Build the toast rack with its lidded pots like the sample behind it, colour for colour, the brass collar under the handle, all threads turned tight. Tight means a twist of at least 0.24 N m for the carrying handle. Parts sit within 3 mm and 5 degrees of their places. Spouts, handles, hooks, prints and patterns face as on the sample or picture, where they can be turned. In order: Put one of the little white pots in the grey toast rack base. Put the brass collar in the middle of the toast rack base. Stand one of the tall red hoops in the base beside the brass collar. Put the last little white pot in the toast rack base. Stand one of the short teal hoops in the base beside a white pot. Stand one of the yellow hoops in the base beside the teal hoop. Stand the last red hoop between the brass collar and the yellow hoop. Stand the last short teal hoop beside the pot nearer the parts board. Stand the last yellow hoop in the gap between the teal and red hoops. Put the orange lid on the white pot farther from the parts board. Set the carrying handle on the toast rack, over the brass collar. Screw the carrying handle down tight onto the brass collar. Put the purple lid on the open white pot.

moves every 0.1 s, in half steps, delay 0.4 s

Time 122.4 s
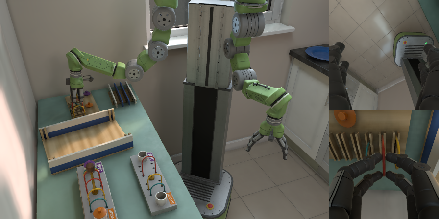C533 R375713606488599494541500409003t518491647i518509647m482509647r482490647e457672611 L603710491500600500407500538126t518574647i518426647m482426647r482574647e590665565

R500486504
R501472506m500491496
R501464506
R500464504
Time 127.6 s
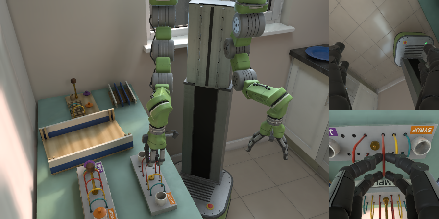C533 R483707473488599494533498406000t518492646i518508646m482507646r482491646e494660553 L603710491500600500407500538126t518574647i518426647m482426647r482574647e590665566

R498506504
R498506504
R500508504
hold
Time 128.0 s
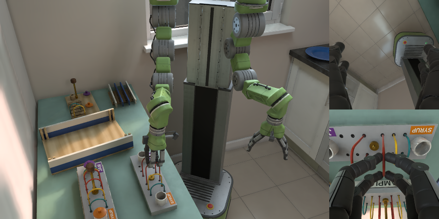C533 R483708473488599493533498406000t518492646i518508646m482507646r482491646e494661553 L603710491500600500407500538126t518574647i518426647m482426647r482574647e590665566

hold
hold
hold
hold
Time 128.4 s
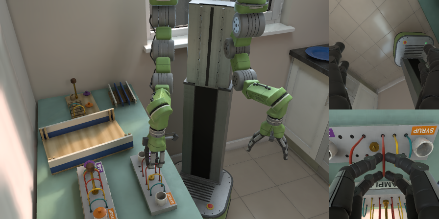C533 R483710473488599493533498406000t518492646i518508646m482507646r482491646e494661554 L603710491500600500407500538126t518574647i518426647m482426647r482574647e590665566

R496498505
hold
hold
hold
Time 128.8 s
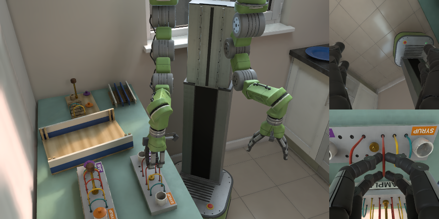C533 R483710473488599493533498406000t518492646i518508646m482507646r482491646e494661554 L603710491500600500407500538126t518574647i518426647m482426647r482574647e590665566

R498500501500498500500
R498502501500494500500
R498504504500492500500
R498504504500492500500
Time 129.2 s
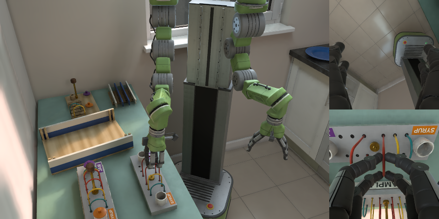C533 R482710473488599493533498406000t518492646i518508646m482507646r482491646e494662554 L603710491500600500407500538126t518574647i518426647m482426647r482574647e590665566

R499506503500494500500
R499508503502496499500t500504499i500493497m500493497r500508497
Rt500501500i500497499m500498499r500503499
Rt500499500i500500499m500501500r500499500
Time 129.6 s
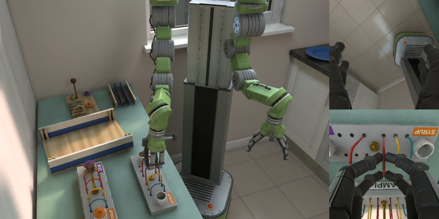C533 R482711473488599493538498407000t518492646i518508646m482507646r482491646e494662554 L603710491500600500407500538126t518574647i518426647m482426647r482574647e590665566

Rt500498500i500501500m500502500
Rt500498500i500501500m500502500r500499500
Rt500497500i500502500m500503500r500498500
Rt500497500i500503500m500503500r500497500
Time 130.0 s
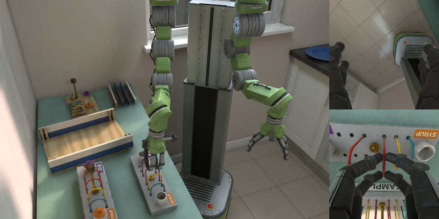C533 R482712473488599493539498408002t518491647i518509646m482508647r482489647e494662554 L603710491500600500407500538126t518574647i518426647m482426647r482574647e590665566

Rm500503500
Rt500498500i500502500m500504500r500499500
hold
Ri500501500
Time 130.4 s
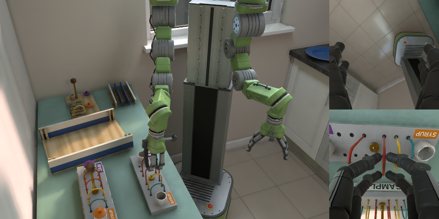C533 R482712473488599493539498408008t518488646i518512646m482511647r482487647e494662554 L603710491500600500407500538126t518574647i518426647m482426647r482574647e590665566

hold
hold
hold
R499486503
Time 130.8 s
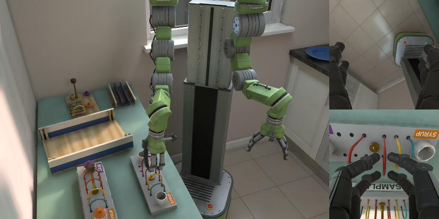C533 R482712473488599493539498408012t518486647i518514646m482514647r482486647e494662554 L603710491500600500407500538126t518574647i518426647m482426647r482574647e590665566

R498472504
R495462508r500499500
R487458517
R472458538
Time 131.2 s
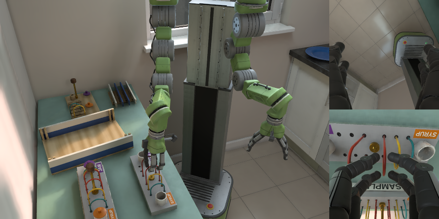C533 R482711473488599493539498408012t518486646i518514646m482514647r482486647e494661554 L603710491500600500407500538126t518574647i518426647m482426647r482574647e590665566

R452464560500502500500
R438474575
R430484585
R426492590503502501500
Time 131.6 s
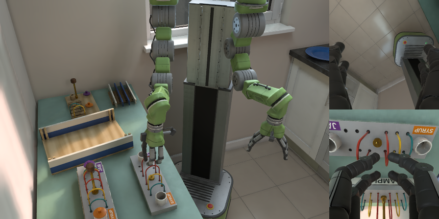C533 R479703477488599493539498408012t518486646i518514646m482514647r482485647e492662556 L603710491500600500407500538126t518574647i518426647m482426647r482574647e590665566

R425498588503504501500
R426500587
R426502587
R425504588501502502500
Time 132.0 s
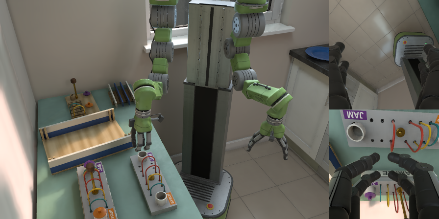C533 R466699494488599493538498408012t518486646i518514646m482514647r482485647e487668568 L603710491500600500407500538126t518574647i518426647m482426647r482574647e590665565

R426504590
R426504590503502501500
R425506588503502501500
R426508587
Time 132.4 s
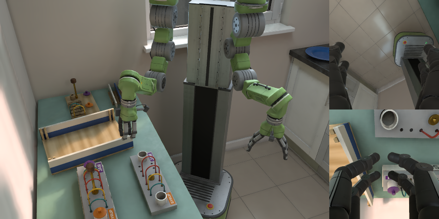C533 R450699512488599493537497407012t518486646i518514646m482514647r482485647e484672581 L603710491500600500407500538126t518574647i518426647m482426647r482574647e590665565

R426508587501502502500
R428506589501504502500
R429506588
R429506588503502501500
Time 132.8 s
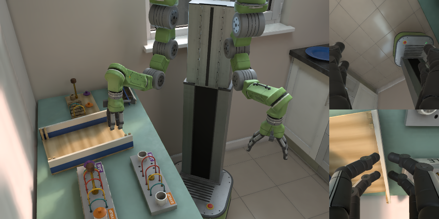C533 R435700531488599493536498407012t518486646i518514646m482515647r482485647e482674591 L603710491500600500407500538126t518574647i518426647m482426647r482574647e590665565

R429506588
R429506588501502502500
R429506588
R429506588501502502500
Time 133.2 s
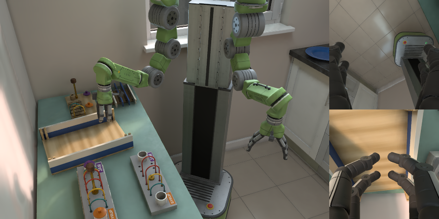C533 R419702550488599494534498406012t518486646i518514646m482514647r482485647e479675598 L603710491500600500407500538126t518574647i518426647m482426647r482574647e590665565

R431506587503504501500
R431508587
R431508587501502502500
R431508587
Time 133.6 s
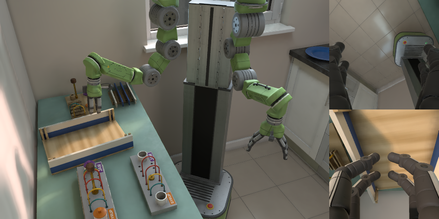C533 R404703569488599494533498406012t518486646i518514646m482514647r482485647e475675602 L603710491500600500407500538126t518574647i518426647m482426647r482574647e590665565

R432508588502502503500
R432510588
R433514586501504502500
R435522582
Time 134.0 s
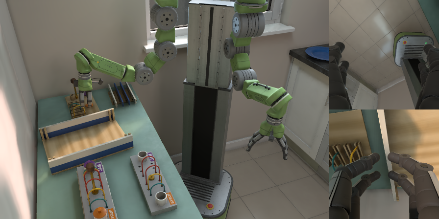C533 R389705587488599494532498405012t518486646i518514646m482515647r482485647e466673606 L603710491500600500407500538126t518574647i518426647m482426647r482574647e590665565

R441530573
R460538553
R478538530
R493524511501502502500
